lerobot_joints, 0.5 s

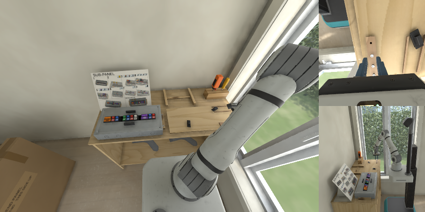R joints 52 32 109 0 39 39, 371 -394 70, 0 0 -100, 100 0 0, 24. Torso joints 546. Base. Head -5 49. Camera 1 143 694, 65 -6 -76, -9 -100 0
{"j1.pos": 51.7, "j2.pos": 31.5, "j3.pos": 109.5, "j4.pos": -0.1, "j5.pos": 39.4, "j6.pos": 38.5, "grip.pos": 22, "t1.pos": 545.5, "forward.pos": 0.0, "left.pos": 0.0, "turn_left.pos": 0.0, "pan.pos": -4.9, "tilt.pos": 49.0}

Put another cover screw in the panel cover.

{"j1.pos": 51.7, "j2.pos": 33.1, "j3.pos": 109.7, "j4.pos": 0.0, "j5.pos": 37.6, "j6.pos": 38.5, "grip.pos": 16, "t1.pos": 545.5, "forward.pos": 0.1, "left.pos": 0.0, "turn_left.pos": 0.0, "pan.pos": -4.9, "tilt.pos": 49.0}
